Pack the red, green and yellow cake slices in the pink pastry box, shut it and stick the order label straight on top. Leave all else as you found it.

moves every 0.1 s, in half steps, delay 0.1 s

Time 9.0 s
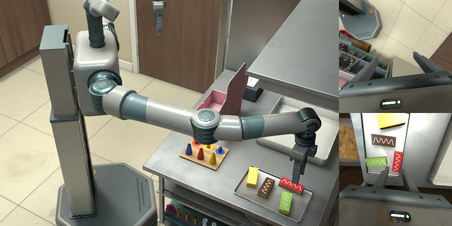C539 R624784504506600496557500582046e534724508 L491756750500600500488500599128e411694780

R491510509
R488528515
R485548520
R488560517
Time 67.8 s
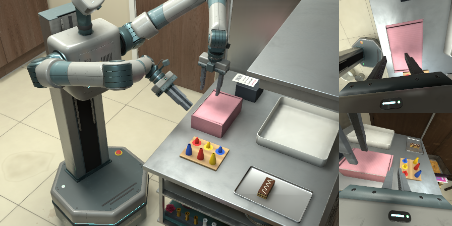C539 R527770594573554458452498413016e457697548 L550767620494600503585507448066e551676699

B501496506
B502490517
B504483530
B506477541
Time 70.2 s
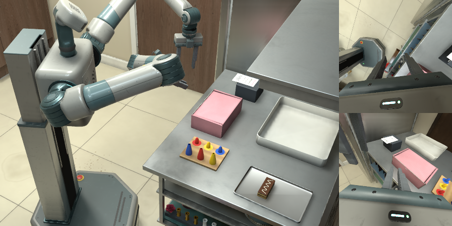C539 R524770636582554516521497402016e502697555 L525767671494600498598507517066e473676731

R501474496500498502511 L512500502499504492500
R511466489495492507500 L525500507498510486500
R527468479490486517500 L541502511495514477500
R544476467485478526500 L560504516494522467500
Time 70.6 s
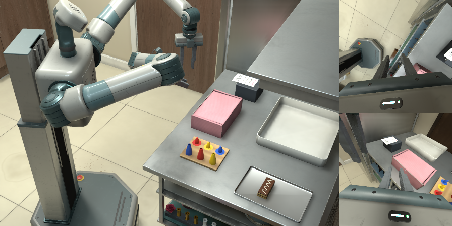C539 R525767635581556517523497403027e501695553 L528768671498600498599502514044e472676731

R560484455481470536500e492474376 L576506520493528459500
R569490448479464542500e484468375 L590506525492532451500
R576490443476460545500e480472387 L597504526491534446500
R576488441476458547500e483484409 L601504529489536442500
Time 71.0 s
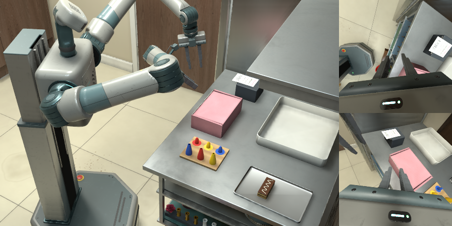C539 R535765628565573521539492408027e500690536 L540769675519598492598481500044e469681737

R578486441476456549500 L601502527489536442500
R578484439476456549500 L601502527489536442500
R579486437476456549500 L601500527489536442500
R577486435476456549500 L602500525489536442500
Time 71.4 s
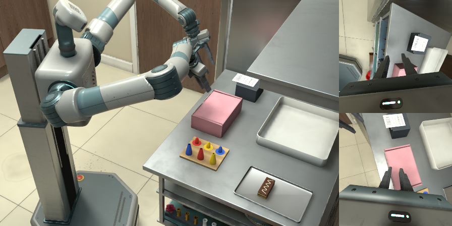C539 R548763619538590521560493421027e498689524 L556770679545587480586452484044e464691746

R571486436478456548500 L596500522489534444500
R564486442478460544500 L589504515490532448500e497572524
R557488447481464540500 L580512506492528455500e513552508
R548488452482470534500e516532615 L572526491493522463500e534526488
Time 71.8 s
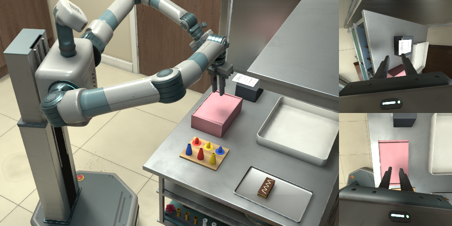C539 R560761609509599514577502437027e502696529 L572771682563570465565429473044e461703752

R539490461487474527500e510526614 L561532480496516471500e545508478
R528492469490482519500 L545530476497510479500
R517492478493488511500 L529520481498506488500
L514510488
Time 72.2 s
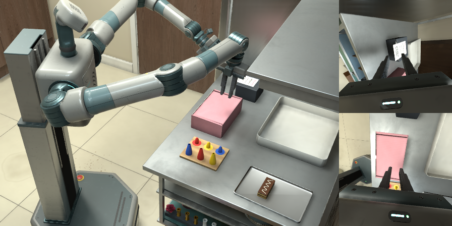C539 R567760603492599507584511448027e504701547 L582776680569558457550419470044e467707750

hold
hold
hold
hold
hold
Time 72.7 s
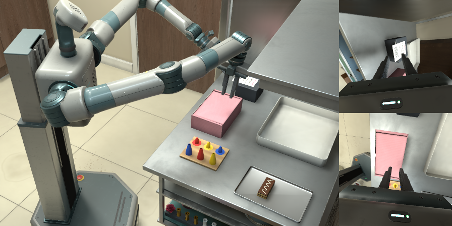C539 R568760602491599506585511448027e504702550 L583777679569557457549418470044e468707750

hold
R496498499
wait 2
L505504491
L514510484e531492478
L532514474e549482462
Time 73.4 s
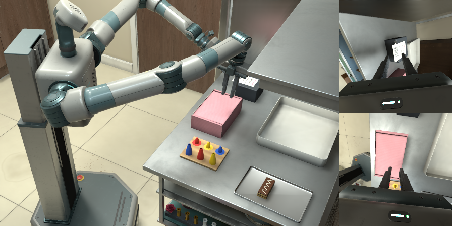C539 R568760603491599505585510448027e504702550 L583777679569557457549418470044e468707749

L545514465e563484451
L547510466e560490453
L540506471500500498460e549492460
L523502481500500498460
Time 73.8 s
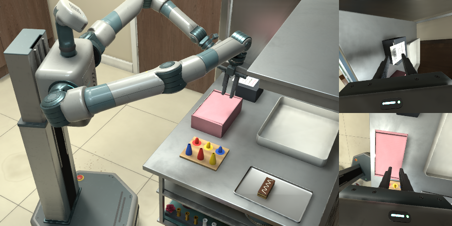C539 R568760602491599506585510448027e504701550 L589780675569557456549418470044e475705744

L509498489500500498465
L501498494
L501496494
L503486494
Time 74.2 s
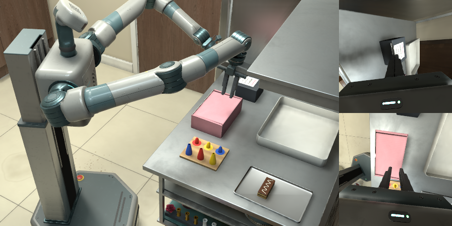C539 R568760603491599505585510448027e504701550 L592780673570557456548418470000e479704741

L505472493
L509448491
L508426487
L499404476
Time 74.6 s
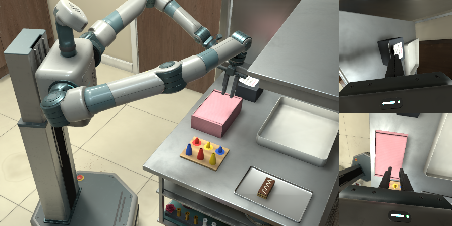C539 R568760602491599506585511448027e504701550 L593777672570557456548418470000e479701739

L487394458
L472416438e495444477
L457448426e500464482
L446478415502500502500e505494493
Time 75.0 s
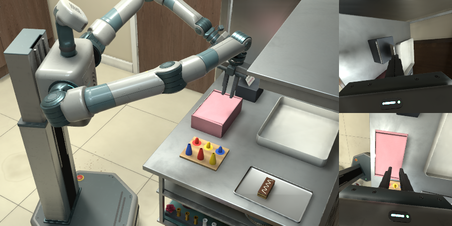C539 R568760603491599506585510448027e504701550 L592761666570557456548418470000e477690736

L436492401
L426498388500498500500
L417498377e530524486
L412498368e539502467
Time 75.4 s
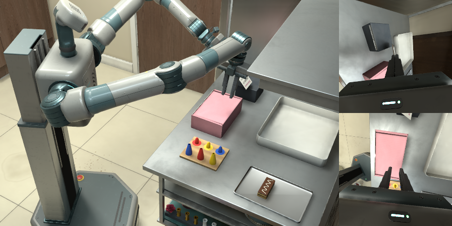C539 R568760603491599505585510448027e504702550 L582760651569558457549419469000e479694736

L410498364
L410500364
L417502375
L424500387
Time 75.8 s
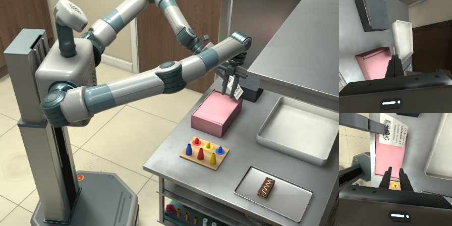C539 R568760602491599506585510448027e504701550 L570760632570558458549418469000e484692731

L439500412
L456500434
L473500460
hold
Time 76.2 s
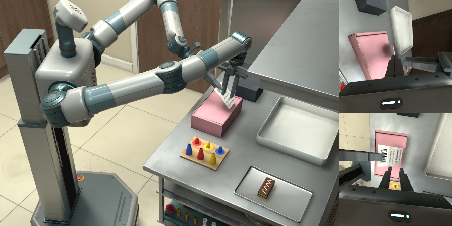C539 R568760602491599506585510448027e504701550 L560761617570557458549418470000e491691722

hold
hold
hold
R496502499 L491504495e508518499
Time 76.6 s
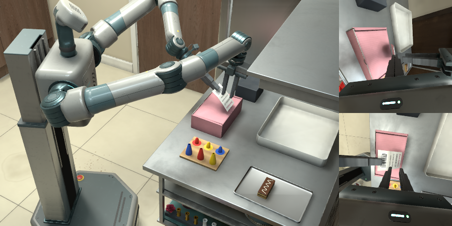C539 R568760603491599505585510448027e504701550 L559761615570557457549418470000e493691720

R496508501500500498500 L485512492498500500500e510520499
R495518507499500496500 L485522492e513520496
R494526513497500494500 L488526497e511516491
R492538519495500491500 L488526500e507506491
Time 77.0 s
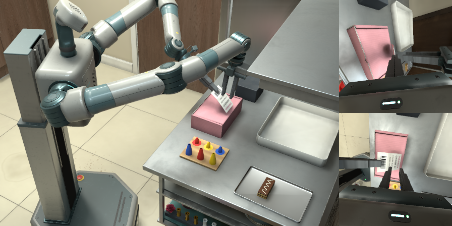C539 R568762604493600505585509448027e504702549 L557764614570557457549418470000e494693720

R491548525493500489500 L485524504
R490560529493500489500 L479528509
R488566529495500489500 L476534511
R487566525497500494500 L476542513e506518501
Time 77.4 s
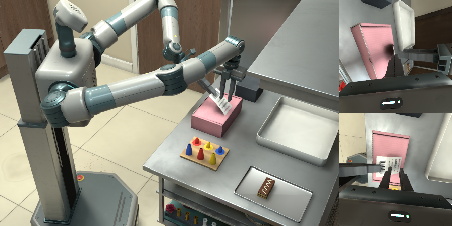C539 R567770607498600501585503448027e504703549 L555768615570557457549418471000e494694720

R486560514 L478546511e509516495
R487548508 L483544508
R490538503500500498500 L485542504
R494530501 L490534501
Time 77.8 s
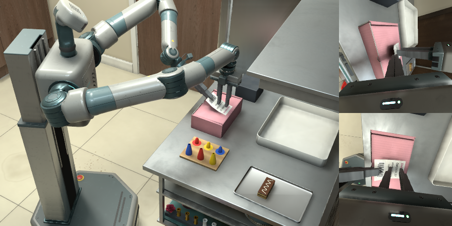C539 R565779610500600500585500448027e505707549 L552775617570557457549418471000e495697720

R494526501 L494526501
R496522499
R496518498
R496512498
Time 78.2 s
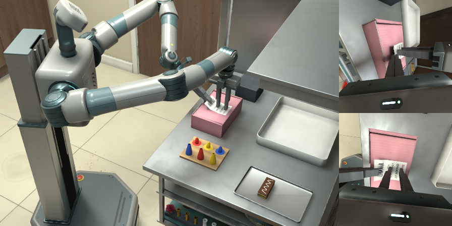C539 R565783611500600500585500448027e506709548 L551779617570557457549418471000e496700720

hold
L502488496
L505484495500498498514
hold
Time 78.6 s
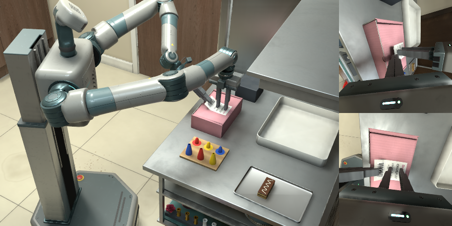C539 R565784611500600501585500448027e506710548 L551780617569558457550419470000e497700720

L503486494
hold
L496498499500500500500
L490498503
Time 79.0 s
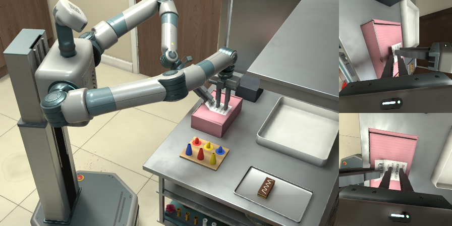C539 R565784611501600500585499448027e506710548 L552778617570557458549418471014e497699719

L481498510
L465496518e484490516
L454492528e475478521
L455482541e461472533
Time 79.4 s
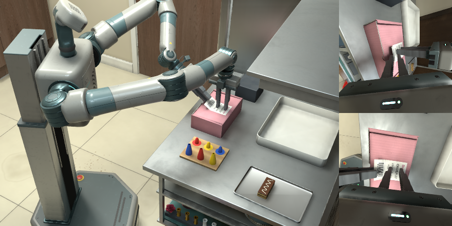C539 R565784611501600500585499448027e506710548 L549778619570557457549418471014e496699721

L463470552
R496496498 L481448568
R492488501 L494432582
R474482511 L504426583
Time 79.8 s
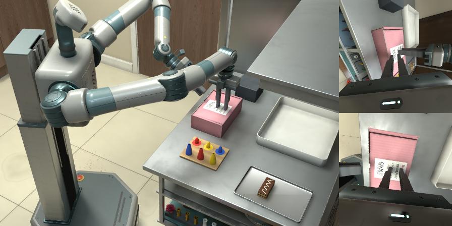C539 R565784611501600500585499448027e506710548 L544773628570557458549418471014e488694728

R457478523 L505428575500500500530
R450488526 L503442557
R455502522 L501458540
R470516514 L501478522
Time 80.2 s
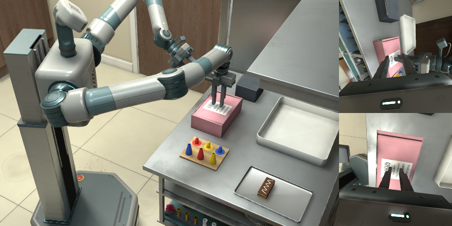C539 R558782615501600500585499448027e505707547 L545762640570557457549418471044e470686740

R485522506
R494518501
R496510498
hold
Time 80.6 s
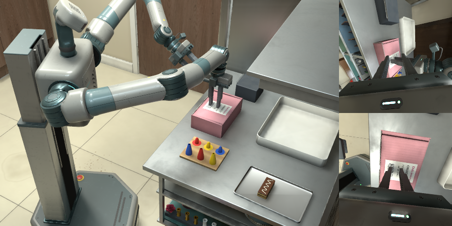C539 R557784616501600500585499448027e505708547 L545761641570557457549418471044e468685741

hold
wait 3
L500498500
hold
hold
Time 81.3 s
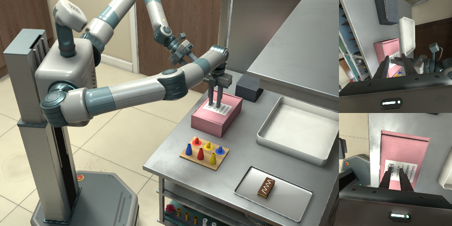C539 R557784616501600500585499448027e505708547 L545761642570557457549418471044e468686741

hold
R496492498
R496476498
R494440497 L498498498
R491404493500500500517
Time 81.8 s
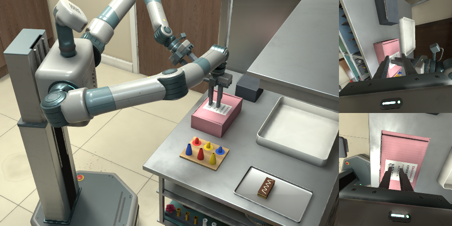C539 R557783616500600500585500448027e505707547 L546761642570557457549418471044e468686741

R471380476
R449372457
R433382441
R427396438
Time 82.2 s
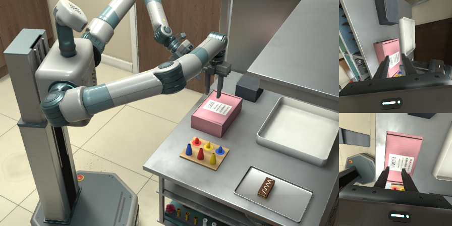C539 R552765612501600500585499448044e503698543 L545761642570557457549418471044e468685741

R438422448
R454444462
R473468478
hold
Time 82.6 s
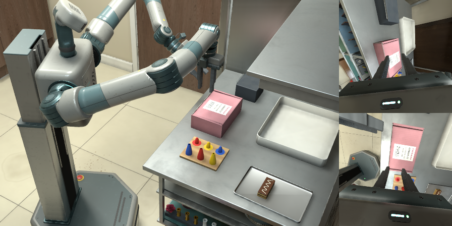C539 R543753604501600500585499448044e499688532 L545761641570557457549418471044e468686741

hold
hold
hold
hold
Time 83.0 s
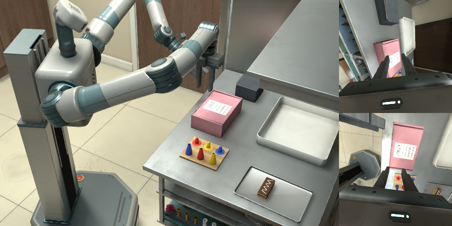C539 R542752604501600500585499448044e498687530 L545761642570557457549418471044e468686741

hold
hold
hold
hold
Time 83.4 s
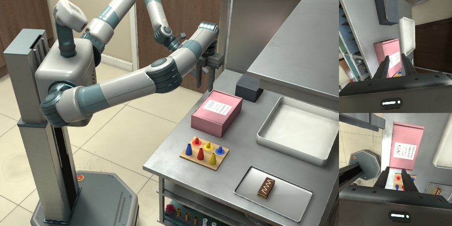C539 R542752604500600500585500448044e498687530 L545761642570557457549418471044e468686741

hold
hold
hold
hold
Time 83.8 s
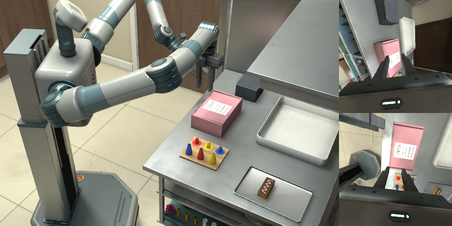C539 R542752604500600500585500448044e498687530 L545761642570557457549418471044e468686741

done
